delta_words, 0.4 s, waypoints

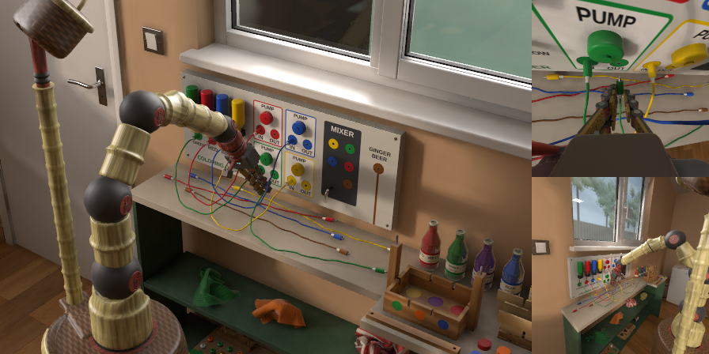R -2 1251 2106, 44 86 25, 79 -24 -56, 13. Base. Camera 1346, 0 50 87, 100 0 0

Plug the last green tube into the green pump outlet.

R right 11 up 3 away 16 tipaway 0 close 2 B500500500
